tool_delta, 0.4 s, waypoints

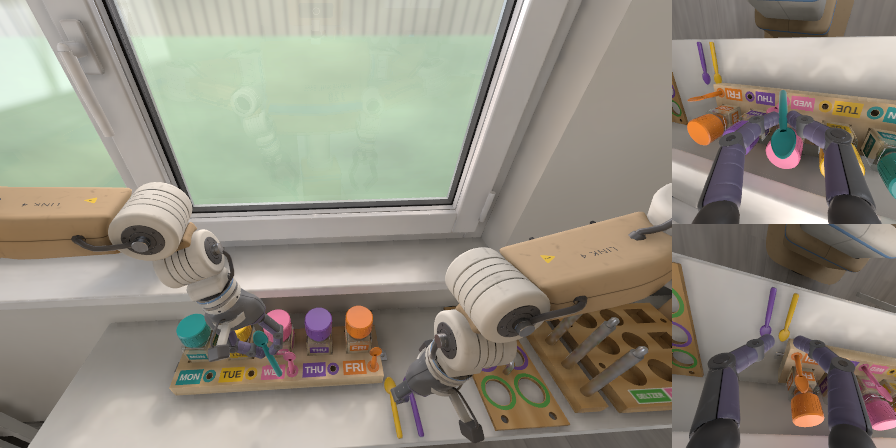R 141 535 198, -8 99 11, -96 -5 -26, 21, tips 0 -19 146, 0 19 146. L -129 491 253, 30 95 -5, -95 29 -14, 5, tips 0 10 145, 0 -12 146. Base. Camera 652, 0 61 79, 100 0 0

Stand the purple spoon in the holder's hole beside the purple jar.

R515473558507514523499t500500500i500499500 L479618480468468532495t500486493i500521490 B500500500
